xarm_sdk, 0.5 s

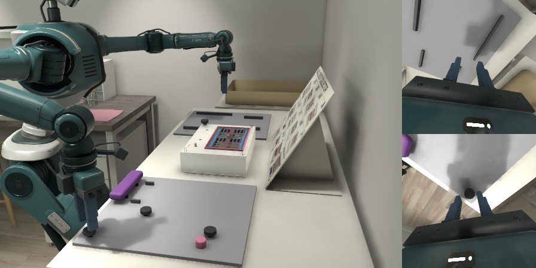R 185 -561 46, 0 0 -100, 58 -81 0, 36. L 606 265 132, -1 0 -100, 6 100 0, 37. Base. Camera 356 -1273 462, 9 94 -32, 99 -10 -2
right.set_servo_cartesian([184.6, -561.4, 46.2, 180.0, 0.0, 35.5])
right.set_gripper_position(276)
left.set_servo_cartesian([606.1, 265.1, 131.8, -179.8, -0.3, 176.4])
left.set_gripper_position(286)
base.move(0.0, 0.0, 0.0)

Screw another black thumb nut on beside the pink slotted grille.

right.set_servo_cartesian([185.9, -561.9, 26.7, 180.0, 0.1, 35.5])
left.set_servo_cartesian([606.2, 265.0, 131.6, -179.8, -0.4, 176.3])
base.move(0.1, -0.1, 0.0)
